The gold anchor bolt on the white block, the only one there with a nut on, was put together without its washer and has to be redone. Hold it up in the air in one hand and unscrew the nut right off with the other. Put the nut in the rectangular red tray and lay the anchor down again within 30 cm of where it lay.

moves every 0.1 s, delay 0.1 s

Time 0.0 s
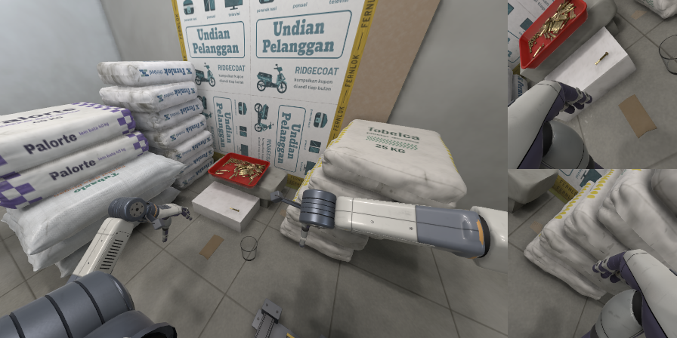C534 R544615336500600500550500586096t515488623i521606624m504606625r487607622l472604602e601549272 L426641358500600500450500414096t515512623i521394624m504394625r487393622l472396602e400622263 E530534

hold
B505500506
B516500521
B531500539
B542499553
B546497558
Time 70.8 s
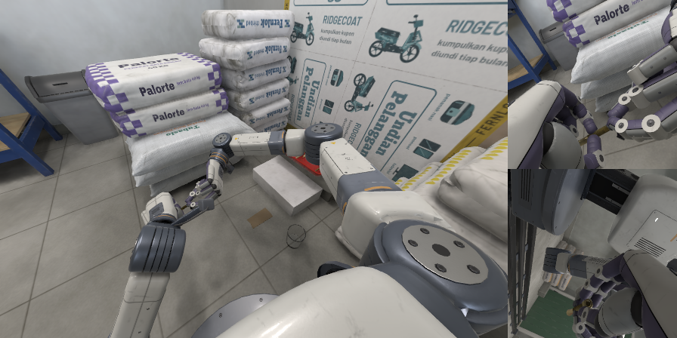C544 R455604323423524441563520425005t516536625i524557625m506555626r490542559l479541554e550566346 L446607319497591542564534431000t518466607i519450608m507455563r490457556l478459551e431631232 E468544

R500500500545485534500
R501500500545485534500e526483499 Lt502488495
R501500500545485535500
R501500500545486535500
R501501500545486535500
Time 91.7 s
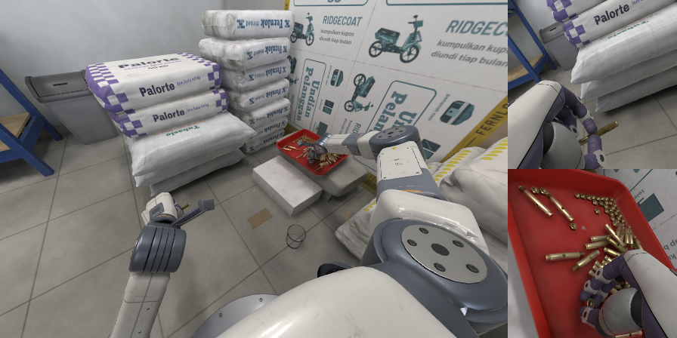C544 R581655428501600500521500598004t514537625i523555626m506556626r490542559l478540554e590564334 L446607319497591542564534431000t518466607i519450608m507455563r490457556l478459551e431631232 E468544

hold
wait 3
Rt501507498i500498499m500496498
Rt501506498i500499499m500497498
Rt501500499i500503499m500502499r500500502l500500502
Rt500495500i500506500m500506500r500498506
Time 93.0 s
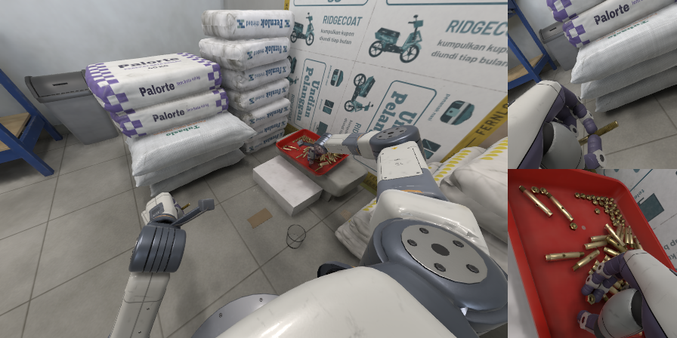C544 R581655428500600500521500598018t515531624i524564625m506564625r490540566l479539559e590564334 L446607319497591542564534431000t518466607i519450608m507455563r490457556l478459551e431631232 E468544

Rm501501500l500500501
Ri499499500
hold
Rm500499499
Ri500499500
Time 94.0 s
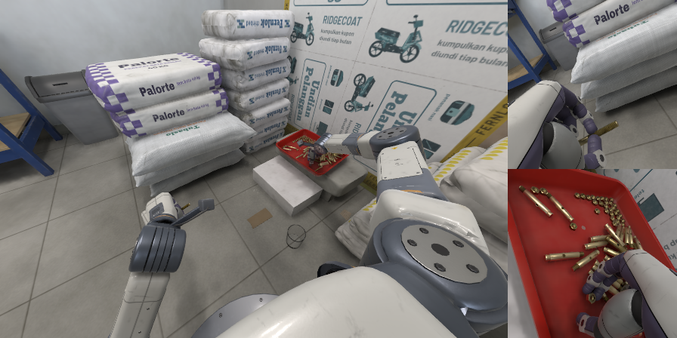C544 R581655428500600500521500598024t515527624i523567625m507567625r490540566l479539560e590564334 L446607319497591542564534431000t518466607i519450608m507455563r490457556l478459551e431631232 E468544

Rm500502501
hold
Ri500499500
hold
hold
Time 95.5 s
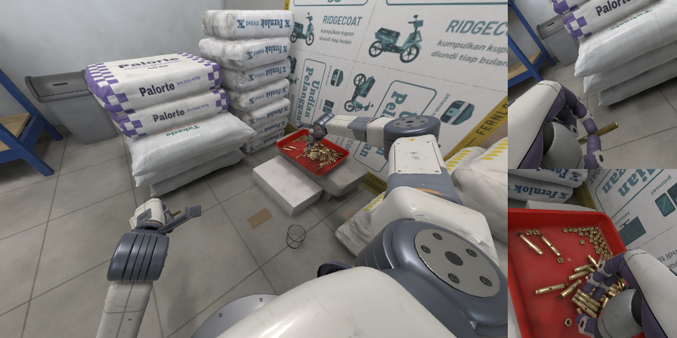C544 R571630433500600500521500598025t515527624i523567625m506567625r490540566l479539560e591555334 L439610313498593537562530428000t517466606i519450608m507455563r490457556l478459551e426632227 E468544

R446484507500498500500 L487505490497501500500e486498489
R444486507500496501500 L486505490497501500500e480496489
R445486506501493501500 L486505491497501500500e481496489
R444486506502490501500 L486504491497501500500
R445486503502488501500 L487505490497501500500
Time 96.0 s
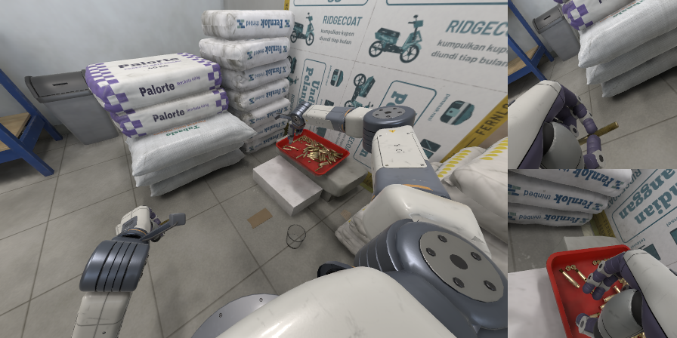C544 R544623437499600501512499599025t515527624i523567625m506567625r490540566l479539560e579553341 L432613309499595532561526425000t517466606i519450608m507455563r490457556l478459551e419630221 E468544

R445484500502487501500e480493507 L487505490497501500500
R446482493501487501500e485491505 L486505490497501500500
R450479486502487501500e492489503 L486504491497501500500
R455476477502487501500e502488499 L487504490497501500500
R461475470502488501500e509487496 L487505491497501500500
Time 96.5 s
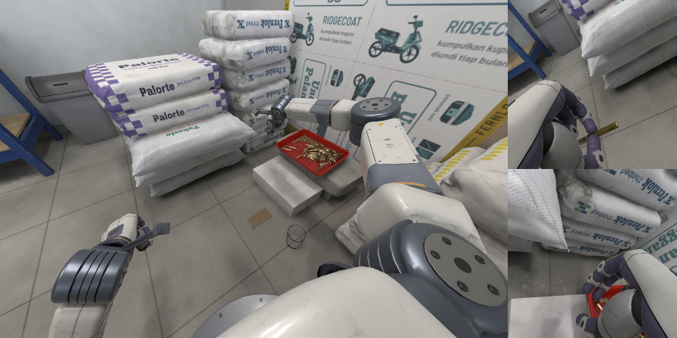C544 R518614432498600504490496599025t515527624i523567625m506567625r490540566l479539560e574549343 L425615304499596527560522423000t517466606i519450608m507455563r490457556l478459551e414630215 E468544

R466473463501488502500e516488493 L487505491497501500500
R470473459501488501500e517488492 L486505491497501500500e483492487
R472473458501487501500e516488492 L486505490496501500500
R472473457501487501500 L486505490496501500500
R473473457501487501500 L486505490497501500500
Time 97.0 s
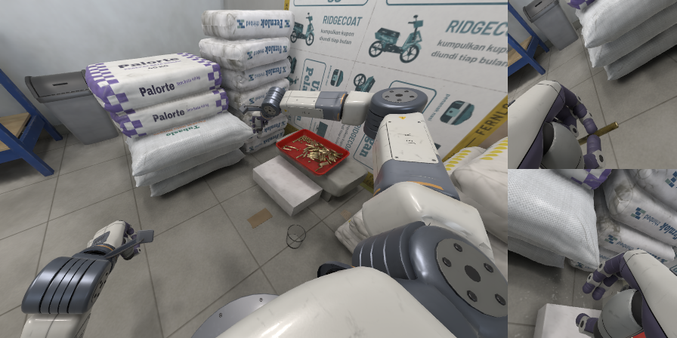C544 R503600413495600506469492595025t515527624i523567625m506567625r490540566l479539560e581543339 L418618299500598521558517421000t517466606i519450608m507455563r490457556l478459551e408627209 E468544

R473473457501488501500 L486505490497501501500
R472473457501488501500 L486505490497501500500
R472473457501487501500 L486504491497501500500
R473473458501487501500 L487504491497501500500
R473473458501487501500e499487498 L487505490497501500500
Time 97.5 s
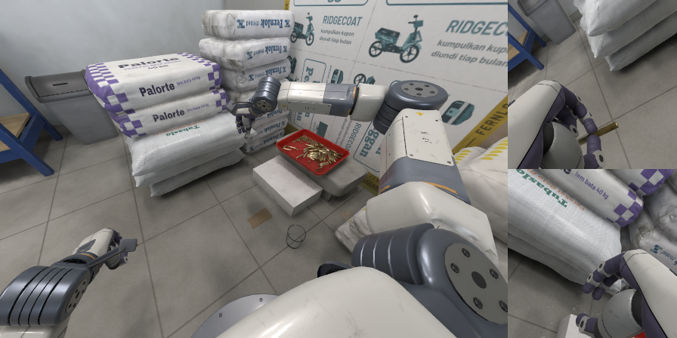C544 R489586392492599508450489586025t515527624i523567625m506567625r490540566l479539560e583539337 L412620294500599516557514419000t517466606i519450608m507455563r490457556l478459551e404625202 E468544

R472473457501487501500 L486505490497501500500
R472473457501488501500 L486505490497501500500
R472473458501488501500 L486505491497501500500
R472473458501488501500 L486505491497501500500
R472472457501487501500 L486505491497501500500
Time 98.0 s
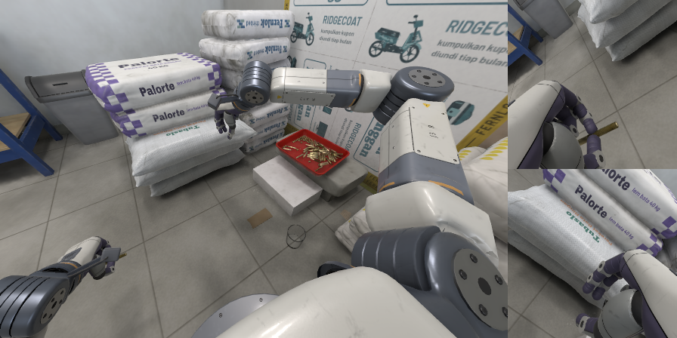C544 R476574373489599508435486575025t515527624i523567625m506567625r490540566l479539560e581534337 L405622289500599512556510417000t517466606i519450608m507455563r490457556l478459551e401623197 E468544

R472474457501487501500e485483501 L487505490497501501500
R472473457501487501500 L487505490497501500500
R473473458501488501500 L486504490497501500500
R473473458501487501500 L486505490496501500500
R472473458501487501500 L486505490496501500500
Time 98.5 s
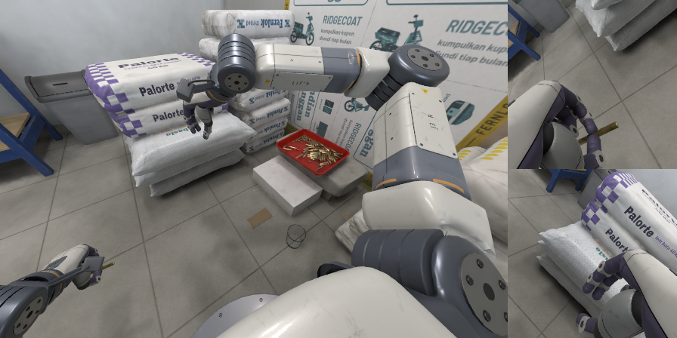C544 R462561352486599508420484558025t515527624i523567625m506567625r490540566l479539560e573526338 L399625284500600507554505416000t517466606i519450608m507455563r490457556l478459551e398620190 E468544

R472473458502487501500 L487505491497501500500t502488495
R473474459502488501500e476480498 L487504491498501500500
R477477464501490501500e479481496 L489504492498501500500
R481480470500492501500 L490503493498501500500
R486486478500493501500 L493503495498501500500
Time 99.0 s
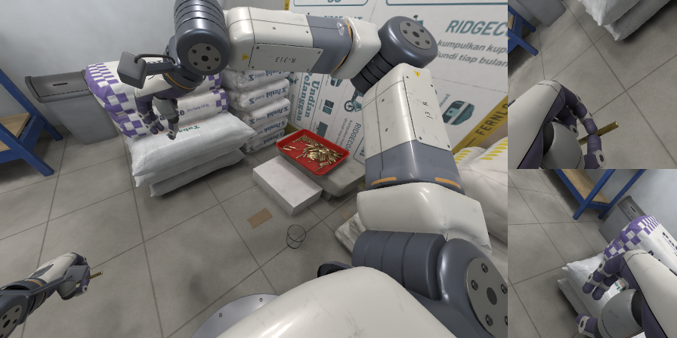C544 R449547331483598507410481540025t515527624i523567625m506567625r490540566l479539560e560515337 L392627279500600501552501415000t518466607i519450608m507455563r490457556l478459551e396616184 E468544

R491491486 L495502497
R495496494500498501500
hold
R500500500
hold
hold
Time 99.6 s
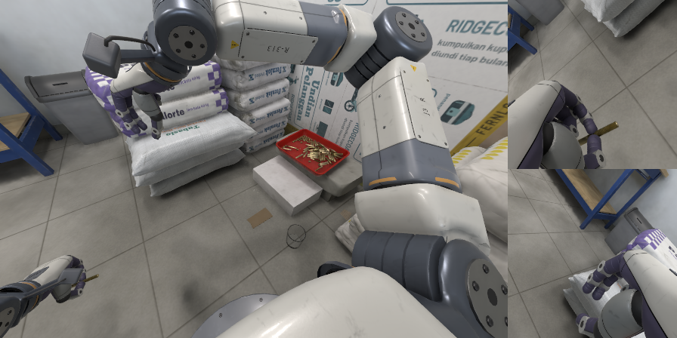C544 R446545327481598507409480536025t515527624i523567625m506567625r490540566l479539560e557514337 L391627279500600500552500415000t518466607i519450608m507455563r490457556l478459551e395615183 E468544

B500500497
B500500490
B500499481
B500498471
B500498461
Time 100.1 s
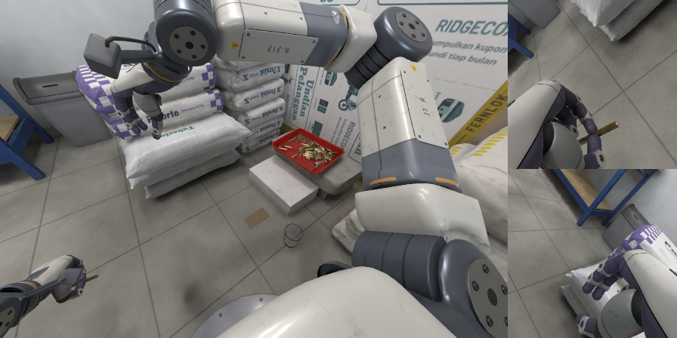C544 R446545327481598507409480536025t515527624i523567625m506567625r490540566l479539560e557514337 L391627279500600500552500415000t518466607i519450608m507455563r490457556l478459551e396615183 E468544

B500498453
B501498445
B501497439
B500497432
B501496426
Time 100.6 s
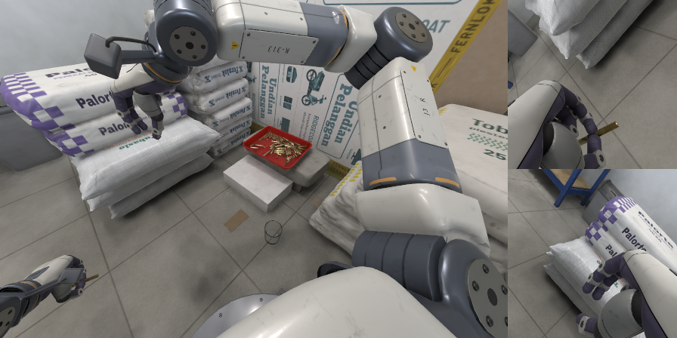C544 R446545327481598507409480536025t515527624i523567625m506567625r490540566l479539560e557514337 L391627279500600500552500415000t518466607i519450608m507455563r490457556l478459551e395615183 E468544

B501496422
B501496418
B502496416
B502496415
B502496416
